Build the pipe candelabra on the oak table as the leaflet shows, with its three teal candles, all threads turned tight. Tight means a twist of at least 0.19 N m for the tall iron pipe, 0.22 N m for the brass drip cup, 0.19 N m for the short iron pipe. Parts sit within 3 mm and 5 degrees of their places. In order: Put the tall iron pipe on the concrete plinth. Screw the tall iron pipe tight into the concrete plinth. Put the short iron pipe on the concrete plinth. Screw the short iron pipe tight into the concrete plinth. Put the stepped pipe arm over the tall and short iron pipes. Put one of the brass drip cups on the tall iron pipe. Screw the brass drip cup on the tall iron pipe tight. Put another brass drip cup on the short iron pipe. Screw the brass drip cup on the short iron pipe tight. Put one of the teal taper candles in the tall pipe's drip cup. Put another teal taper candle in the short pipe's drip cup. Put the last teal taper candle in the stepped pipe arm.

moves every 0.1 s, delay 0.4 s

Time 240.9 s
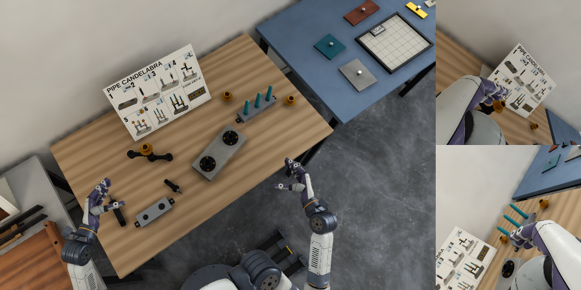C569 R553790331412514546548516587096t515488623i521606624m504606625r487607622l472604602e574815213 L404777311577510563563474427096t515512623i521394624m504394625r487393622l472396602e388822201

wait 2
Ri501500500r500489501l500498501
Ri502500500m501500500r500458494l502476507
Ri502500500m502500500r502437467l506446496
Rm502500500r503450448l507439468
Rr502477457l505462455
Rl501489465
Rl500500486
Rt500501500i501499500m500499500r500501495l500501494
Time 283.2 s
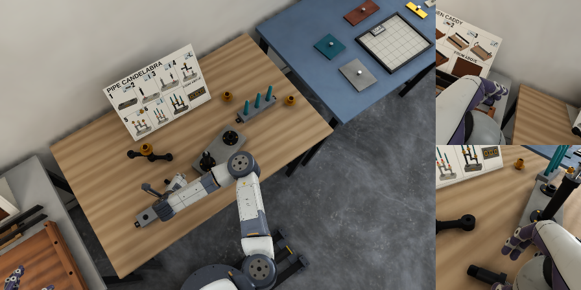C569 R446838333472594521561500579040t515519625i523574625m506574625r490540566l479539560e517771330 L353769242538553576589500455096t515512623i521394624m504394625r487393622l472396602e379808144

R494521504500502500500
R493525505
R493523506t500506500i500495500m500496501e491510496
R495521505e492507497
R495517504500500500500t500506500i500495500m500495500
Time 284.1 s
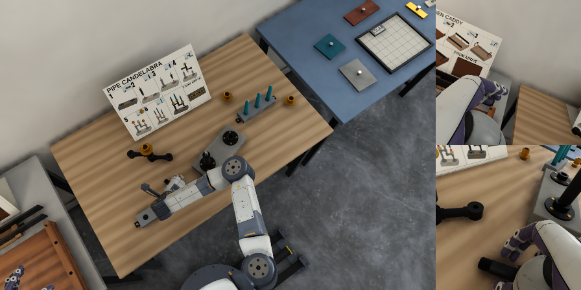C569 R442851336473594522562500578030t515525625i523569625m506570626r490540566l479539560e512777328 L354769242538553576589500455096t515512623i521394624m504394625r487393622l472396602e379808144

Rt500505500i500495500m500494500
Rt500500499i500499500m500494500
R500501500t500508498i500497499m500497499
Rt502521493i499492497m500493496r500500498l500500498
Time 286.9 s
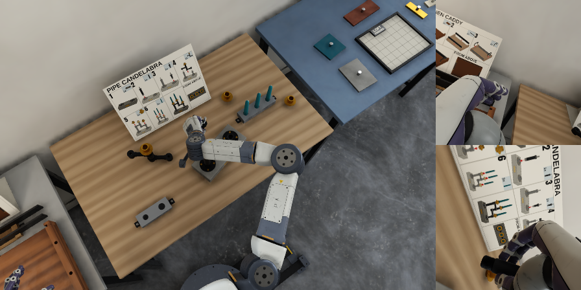C569 R481810387542576550424500565014t516532624i523562625m506561625r490543555l478542551e556745326 L353769242538553576589500455096t515512623i521394624m504394625r487393622l472396602e379808144

R538526498515478495500
R526529498511484497500
R514528499506490498500
R504517500503495499500
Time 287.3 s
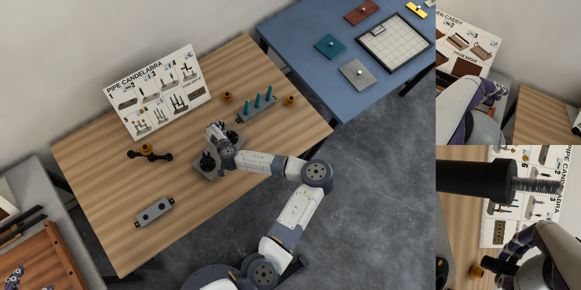C569 R500819388526557578405500532014t516532624i523562625m506561625r490543555l478542551e579754313 L354769242538553576589500455096t515512623i521394624m504394625r487393622l472396602e379808144

hold
R499499500
hold
hold
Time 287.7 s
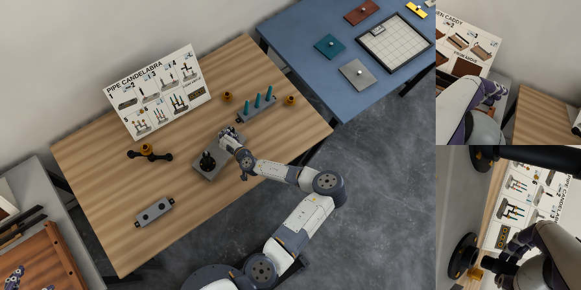C569 R507829387514547587401500515014t516532624i523562625m506561625r490543555l478542551e584758309 L353769242538553576589500455096t515512623i521394624m504394625r487393622l472396602e379808144

R500500500
R500501500497500500500t502530487i498484494
R501502501494500499500
R501502501494500498500
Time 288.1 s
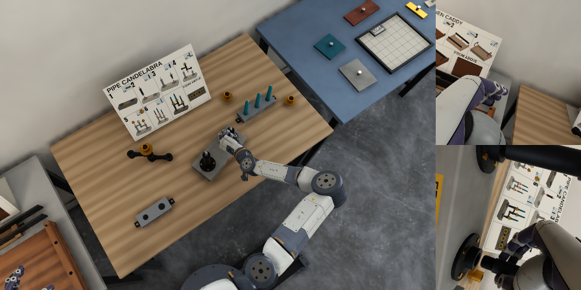C569 R507829387514547587401500516014t516532624i523562625m506561625r490543555l478542551e584758309 L354769242538553576589500455096t515512623i521394624m504394625r487393622l472396602e379808144

R500503500496500499500
R499504500
R500504500
R500504500
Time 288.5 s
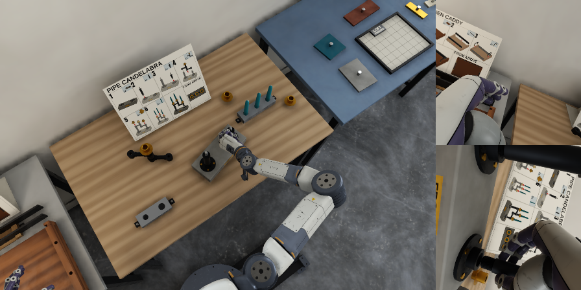C569 R508830388515552584401503515014t516532624i524562625m506561625r490543555l478542551e584757309 L353769242538553576589500455096t515512623i521394624m504394625r487393622l472396602e379808144

R500503500
R500504500
R500504500
R500503499
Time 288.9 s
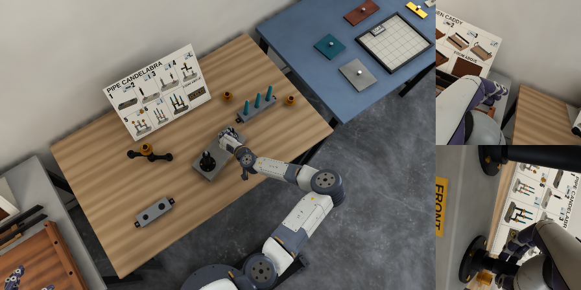C569 R507832388515553583401503515014t516532624i524562625m506561625r490543555l478542551e583758309 L353769242538553576589500455096t515512623i521394624m504394625r487393622l472396602e379808144

hold
R500502500
hold
hold
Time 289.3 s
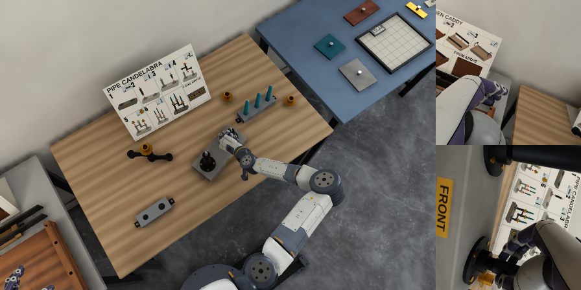C569 R508833388515553583401503516014t515532624i524562625m506561625r490543555l478542551e582758310 L353769242538553576589500455096t515512623i521394624m504394625r487393622l472396602e379808144

R500500500500500500500
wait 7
R500501500t502522492i499488496m499490495
R500502500t501506498i500497499m500497499
R500503500500500499500t500499500i500501500m500501500
Rt500497500i499504500m500503500
Rt500495500i499505500m500506500
Rt500483500i500517500m500517500r500499502l500499501
Ri500514500m500516500r500498506l501498506
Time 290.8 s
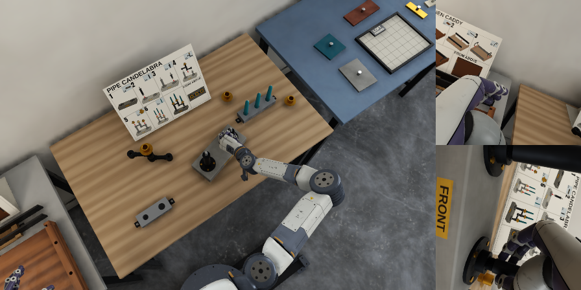C569 R507833388514553584401502516016t515531624i524562625m506561625r490543555l478542551e582758310 L353769242538553576589500455096t515512623i521394624m504394625r487393622l472396602e379808144

R500498500499500500500t500498500i500501500m500503500r500498504l500498504
R500489501495500501500t500498500i500501500m500502500r500498506l501498504
R501479501490500502500r500499505l501499503
R501474501488500502500t500497500
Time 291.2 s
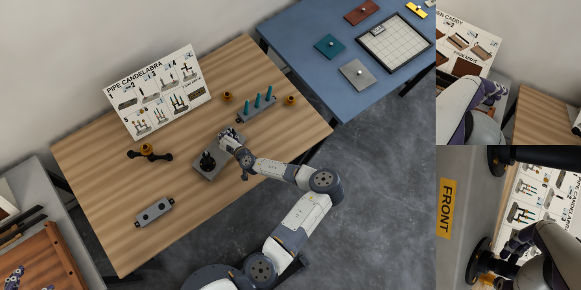C569 R508834388515553583401503516039t515520625i523574626m506573626r490543557l478541551e582758310 L354769242538553576589500455096t515512623i521394624m504394625r487393622l472396602e379808144

R500475501489500502500
R499476501489500502500r500500502l500500501
R500477502489501502500r500500501l500500501
R500475502488501502500l500500501
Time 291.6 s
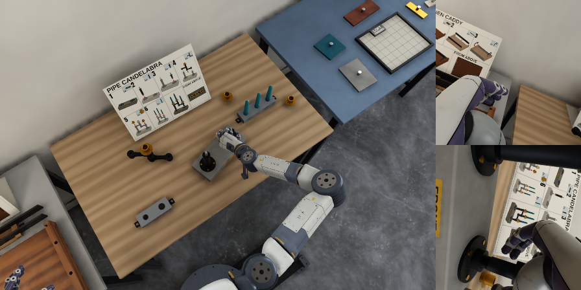C569 R508828388514561578401503515047t515516625i524577626m506578626r490540564l479539557e585755308 L353769242538553576589500455096t515512623i521394624m504394625r487393622l472396602e379808144

R500471502486500502500
R500468501484500503500
R500467501484500503500e497497504
R500482502480500504500e490496511
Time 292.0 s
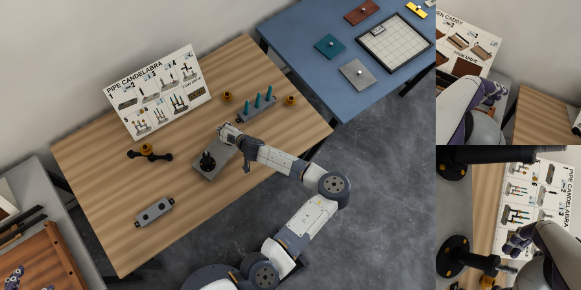C569 R508818388513573567401503516048t515515625i524578626m506578626r490540566l479539559e587753306 L353769242538553576589500455096t515512623i521394624m504394625r487393622l472396602e379808144

R500505505474500505500e481495518
R500526506473500505500
R500540505475500505500
R500540504479501504500
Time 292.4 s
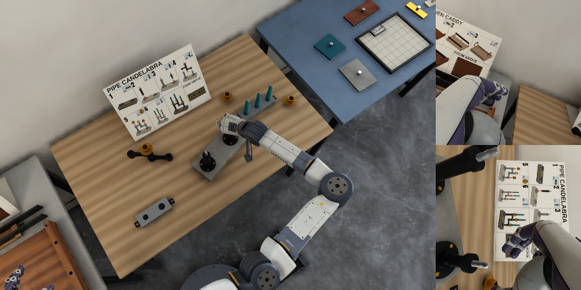C569 R508805388509587549401502515048t515515625i524578626m506578626r490540566l478539559e585751308 L354769242538553576589500455096t515512623i521394624m504394625r487393622l472396602e379808144

R500533502483501503500t500502500i500498500m500498500
R500519501490500502500t500512500i500488500m500488500
R500508500496501501500t500509499i500496499m500495499r500500499
Rt500504500i500495500m500495500r500500501
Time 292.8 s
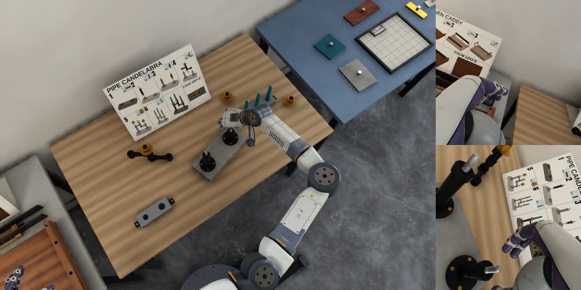C569 R508820389502600509401501515048t515515625i524578626m506578626r490540566l478539559e573752317 L353769242538553576589500455096t515512623i521394624m504394625r487393622l472396602e379808144

Rt500501500i500496500m500496500r500500501
Rt501510498i499493499m500493498r500500499l500501499
Rt502523494i499488497m500489496r500500497l501501498
Rt502528491i499487496m500487495l501501497
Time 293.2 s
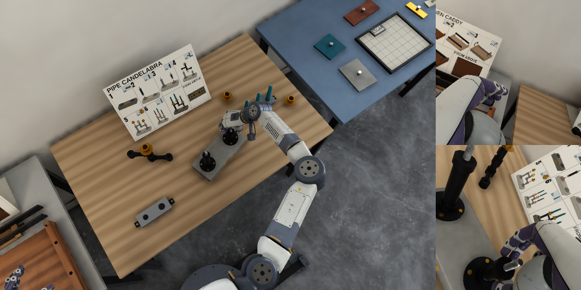C569 R508825389500600500401500516032t515523624i524571625m506571625r490540566l478539559e569754320 L353769242538553576589500455096t515512623i521394624m504394625r487393622l472396602e379808144

R500500500500509500500r500500497
R500500500500523500500i498487496r500500497l501500498
R500500500500532500500t503524492i498488497m499489496r500500497l500500498e517491488
R500500500500534500500t503520494i498490498m499490497r500500497l500500498
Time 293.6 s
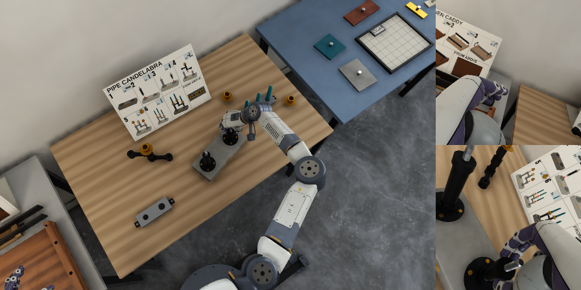C569 R508825389500600500401500516026t515526624i524567625m506567625r490540564l479539558e569754320 L353769242538553576589500455096t515512623i521394624m504394625r487393622l472396602e379808144

R500500500500533500500t503517495i498491498m499492497l500500498
R500500500500531500500t503515496i498493498m500493498r500501497l500501498
R499500500500529500500t503512497i499494498m500494498l500501498e506504496
R499500500500531500500t502511497m500495498r500501498
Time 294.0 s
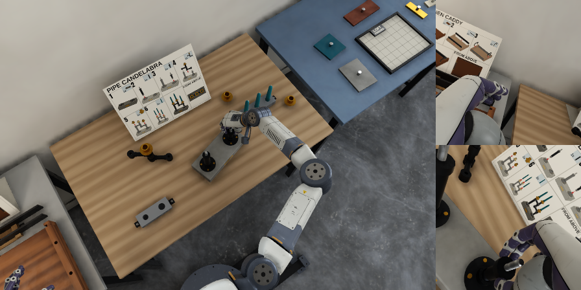C569 R508825389500600500416501554025t514526624i524566625m506567625r490540561l479540554e575751316 L353769242538553576589500455096t515512623i521394624m504394625r487393622l472396602e380807144

R500500500500534500500r500501498l500501499e500510500 Le498499500
R500500500500536500500t503513497m500494498l500501499
R500500500500539500500t504517496i499492498m500492498r500501499
R499500501500546499500t504518495i498491498m500491497r500501499
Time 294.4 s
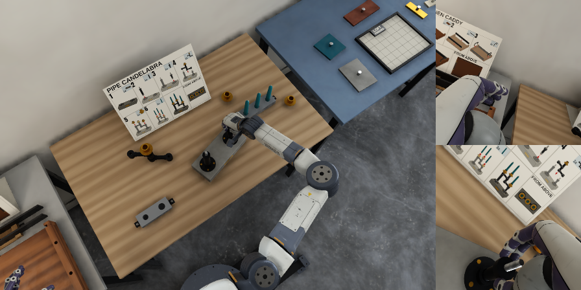C569 R508825389500600500442500582026t514526624i524567625m506567625r490541558l478541552e578751314 L354769242538553576589500455096t515512623i521394624m504394625r487393622l472396602e379808144

R499500501500553499500t503519495
R499500501500558499500t503518495m500492497
R499500501499559499500t503517496
R500500501499559500500t503516496i499493498m500493498e450503522
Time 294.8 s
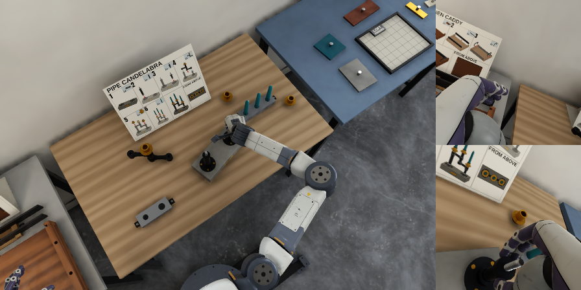C569 R508825389499600500494500600026t515526624i524567625m506567625r490542556l478542551e573753317 L354769242538553576589500455096t515512623i521394624m504394625r487393622l472396602e379808144

R500500500499555499500t503512497i499495498m500495498
R499500500499536499500t501505499i500499499m500498499
R499500500499510499500t500499500i500501500m500501500
R500500500499479500500t501497500i500503500m500503500
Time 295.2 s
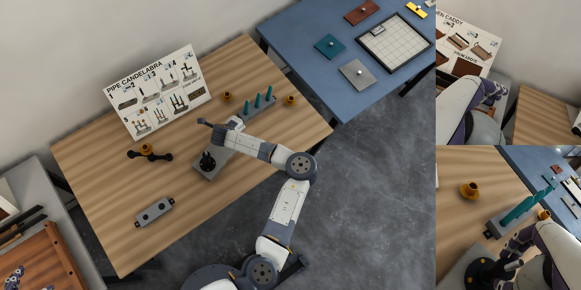C569 R508825389499600500570500571026t514525624i523566625m506566625r490543556l478542551e555754327 L353769242538553576589500455096t515512623i521394624m504394625r487393622l472396602e379808144

R500500500499455500500t501496500i500504500m500504500e537493488
R501500499500444500500i500504500
R501500499500441500500t500498500m500502500r500500501
R501501499500442500500t501499500m500501500r500498503l500499501
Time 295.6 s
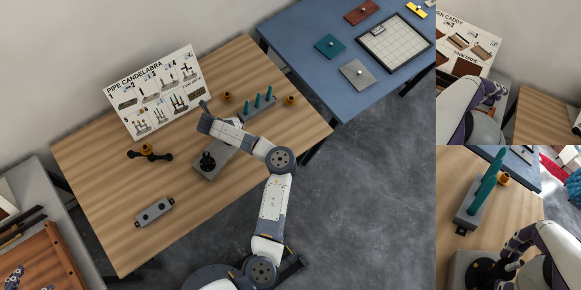C569 R507825389500600500590500543029t513524624i523568625m506568625r490543556l478542551e550755328 L353769242538553576589500455096t515512623i521394624m504394625r487393622l472396602e379808144

R500501499500444500500t501500500i500501500m500501500r500498506l501498505
R501501499500451500500r500499504l500499504
R501500500500459501500r500500503l500499503
R501500500500463501500r500500502l501498503
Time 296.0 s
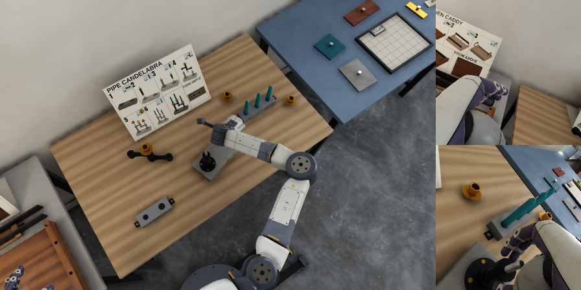C569 R507825389500600500531500595036t514521624i523572625m506572625r490542556l478542551e569754320 L354769242538552576589500455096t515512623i521394624m504394625r487393622l472396602e380807144

R501500501500465501500
R501500501499468501500r500500502l501499502
R501500501499469500500r500500502l500500501
R500500501500468500500t500504500i500497500m500495500r500500503l500501502
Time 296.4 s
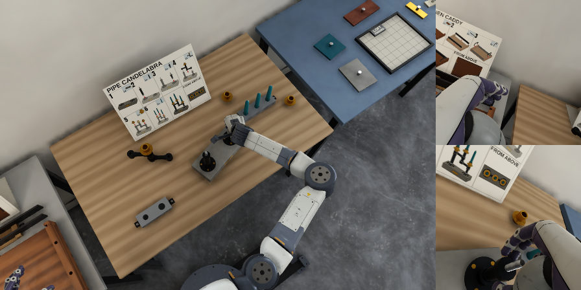C569 R507825388501600500464500593037t515521624i523572625m506572625r490541562l478540555e578754314 L354769242538553576589500455096t515512623i521394624m504394625r487393622l472396602e380807144

R500500501501466501500t500505500i500496500
R499500500500463501500m500495500e486513509
R499499500500463500500t500501500i500496500
R499500500500475500500t501508499m500496499r500500499e485514509
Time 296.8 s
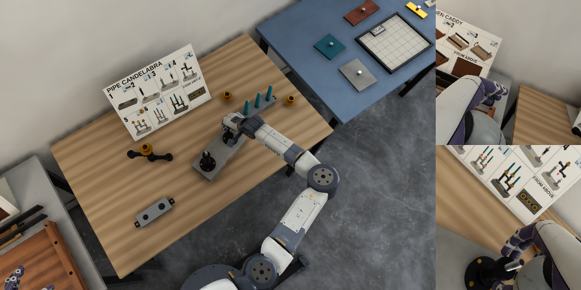C569 R508825389501600499425501566036t515521624i523572625m506572625r490540564l479538558e577755314 L354769242538553576589500455096t515512623i521394624m504394625r487393622l472396602e380807144

Rt502520494i499492498m500491496r500500497l500500498
R501501499500511500500t503532489i498488496m500487494l501500497
R500500499500528500500t502527490m500489495r500500497
R500500500500536500500t502526492m500488496r500500497l501501497
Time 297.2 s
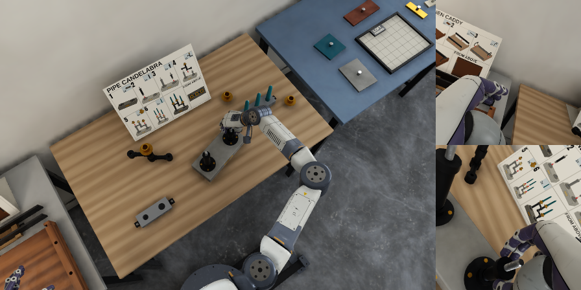C569 R507825389500600500402500520029t515523624i524568625m506567625r490541566l479539559e571761318 L354769242538553576589500455096t515512623i521394624m504394625r487393622l472396602e379808144

R499500500500537500500t502524492
R499500500500535500500t502522493i499489497m499489496r500500497l500500498
R499500500500534500500t503520494i499492498m499491497l500500498
R499500500500535500500t503517495r499500497l500500498
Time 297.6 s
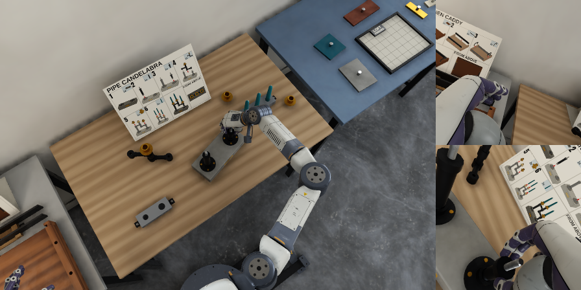C569 R508825389500600500409500542025t515527624i523567625m506566624r490540563l479539557e576760315 L354769242538553576589500455096t515512623i521394624m504394625r487393622l472396602e379808144

R499500500500536500500t503516496i499494499m500492498l500501498
R499500500501537500500t503514497m500493498r500501498l500501498
R499500500501541500500e485499512
R499500501500549499500t502513497i499494499r500501499l500501499
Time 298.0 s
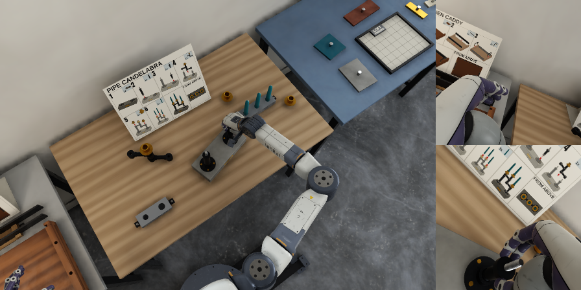C569 R508825389500600499442501581025t514526624i523567625m505566625r491540559l479540554e579758313 L354769242538553576589500455096t515512623i521394624m504394625r487393622l472396602e379808144

R499500501499555499500i499495499m500494498r499501499
R499501501500559499500t502512497
R499501501500560499500t503511497i500496499m501495498r500501499e452506524
R500500501500560499500i500497499r500501499
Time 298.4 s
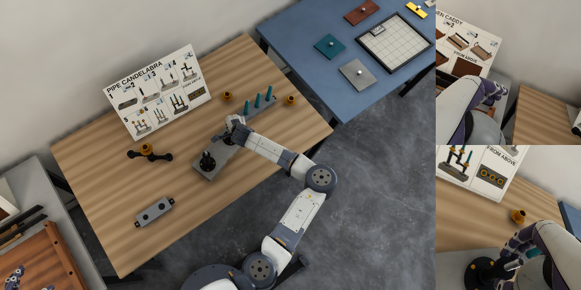C569 R508825389499600500497500600026t514526624i523567625m505566625r490541557l479541552e573758317 L354769242538553576589500455096t515512623i521394624m504394625r487393622l472396602e379808144

R499500500499552499500t502507498i500498499m500497499
R499500500499531499500t501502500i499500500m499499500r499500500
R499500501499503499500t500499500i499502500m499501500r500499500
R500500501499473500500t501496500i500504500m500503500e522493493
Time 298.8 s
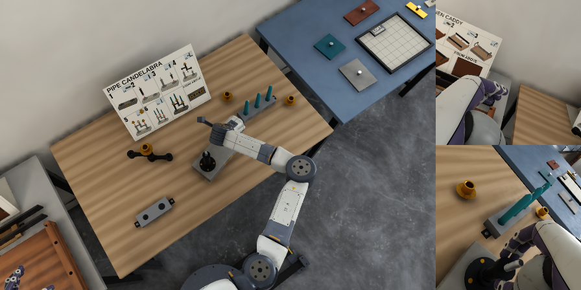C569 R508825389499600501573500568026t513525624i523567625m506566625r490542556l478541551e555761326 L353769242538553576589500455096t515512623i521394624m504394625r487393622l472396602e379808144

R500500500500451500500t501496500i500505500m500504500
R501500499500442500500i500503500
R501500499500440500500m500503500r500499502l500499501
R501500499500441500500t501500500r500499503l501497503
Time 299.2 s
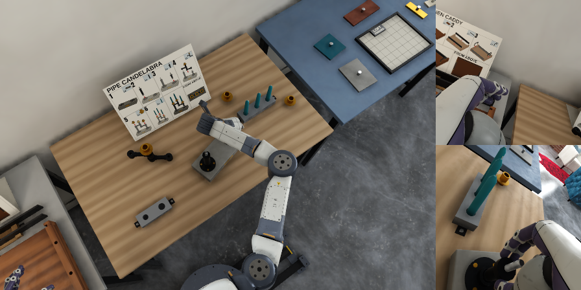C569 R507825389500600500590500544029t513524624i523568625m505568625r490542556l478541551e552762327 L353769242538553576589500455096t515512623i521394624m504394625r487393622l472396602e379808144

R501501499500443500500i501501500m501501500r500499507l501498505
R500500499500450501500
R501499500500458501500r500500504
R501500501500462500500r500500502l500500502e509495494
